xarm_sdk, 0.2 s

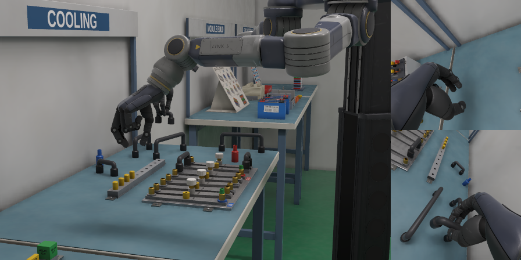R 409 -564 153, 0 0 -100, 69 72 0, 12, tips 14 32 125, 24 58 125, 7 60 125, -10 42 57, -22 41 52. L 622 191 197, 0 0 -100, -100 1 0, 26, tips 15 -26 124, 24 -67 126, 7 -68 126, -9 -40 65, -22 -38 59. Base. Camera 773 1408 440, -24 -96 -18, -97 24 0
right.set_servo_cartesian([408.8, -564.4, 153.2, -179.8, 0.2, 136.1])
right.set_gripper_position(107)
right.move_thumb(14.3, 32.1, 124.5)
right.move_index(23.6, 58.4, 125.2)
right.move_middle(6.5, 60.0, 124.9)
right.move_ring(-10.4, 42.1, 57.4)
right.move_little(-21.7, 41.4, 52.2)
left.set_servo_cartesian([622.0, 190.7, 197.0, -179.8, 0.1, -90.4])
left.set_gripper_position(234)
left.move_thumb(15.1, -25.9, 124.4)
left.move_index(24.0, -67.0, 125.7)
left.move_middle(6.8, -67.5, 125.5)
left.move_ring(-9.5, -39.9, 65.4)
left.move_little(-21.5, -38.5, 59.2)
base.move(0.0, 0.0, 0.0)

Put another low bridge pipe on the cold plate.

right.set_servo_cartesian([408.7, -563.7, 153.3, -179.8, 0.2, 136.0])
right.set_gripper_position(0)
right.move_thumb(15.7, 40.2, 122.7)
right.move_index(22.8, 54.1, 123.8)
right.move_middle(6.3, 57.2, 123.5)
right.move_ring(-10.6, 42.3, 57.1)
right.move_little(-21.4, 41.4, 52.1)
left.set_servo_cartesian([622.1, 190.8, 196.8, -179.8, 0.1, -90.5])
left.move_thumb(15.3, -26.7, 124.4)
left.move_middle(6.8, -67.6, 125.5)
left.move_ring(-9.5, -39.9, 65.2)
left.move_little(-21.2, -38.4, 58.7)
base.move(-3.0, 35.9, 0.4)
